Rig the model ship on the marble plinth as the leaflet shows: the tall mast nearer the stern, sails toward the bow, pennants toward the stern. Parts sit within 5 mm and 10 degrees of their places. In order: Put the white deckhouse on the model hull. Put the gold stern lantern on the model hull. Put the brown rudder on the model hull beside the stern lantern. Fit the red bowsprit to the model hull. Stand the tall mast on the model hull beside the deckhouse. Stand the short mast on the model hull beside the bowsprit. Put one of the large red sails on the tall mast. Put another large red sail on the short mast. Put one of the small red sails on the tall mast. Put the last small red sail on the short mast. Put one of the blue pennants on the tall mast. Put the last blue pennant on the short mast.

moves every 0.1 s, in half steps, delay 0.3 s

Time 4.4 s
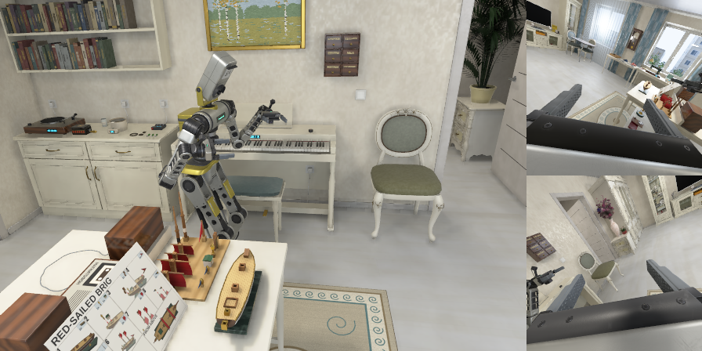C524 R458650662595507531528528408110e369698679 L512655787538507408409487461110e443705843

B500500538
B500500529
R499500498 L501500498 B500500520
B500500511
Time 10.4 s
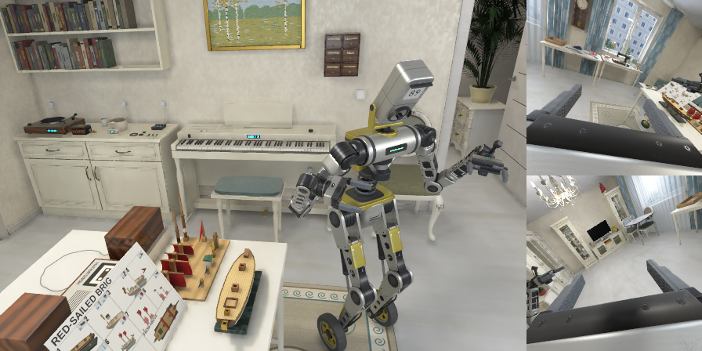C524 R581650523588507452452528417110e532698599 L708655568459507409409487540110e702705657

B522499460
R500500500 B525499454
B528499449
L498500499 B530499444
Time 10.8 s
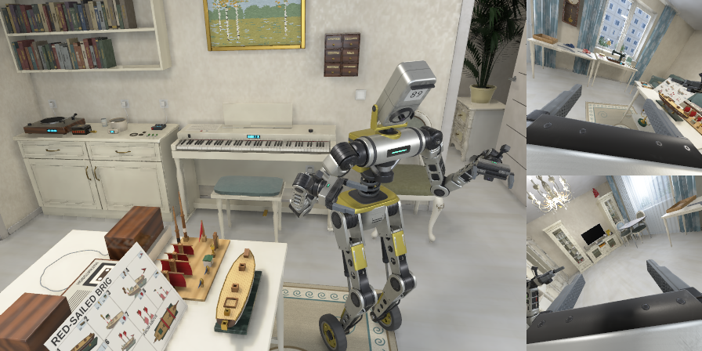C524 R574650521583507444445528422110e533698601 L705655553451507413413487548110e708705640

B533498439
R498502499 B535498435
R498502499 B537498431
B539497427
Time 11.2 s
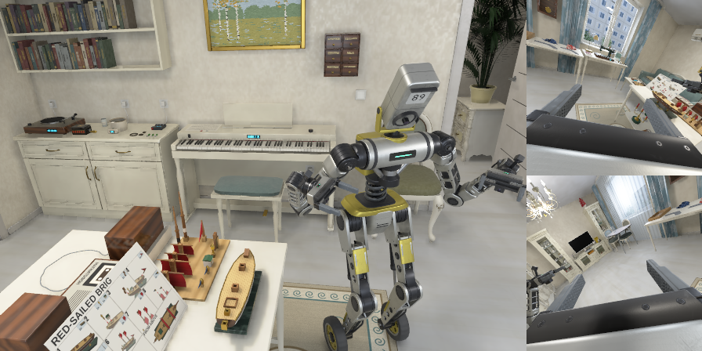C524 R562650518573507431433528432110e534698604 L697655528437507422422487562110e714705612

L498500499 B541497424
R498500499 B543497421
B544497419
B544496418
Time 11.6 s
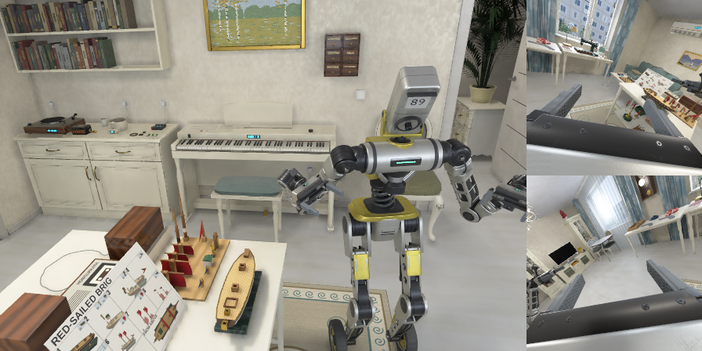C524 R545650517556507417420528448110e537698607 L680655498422507438437487577110e714705575

B544496417
B545496416
B545497416
B544497417
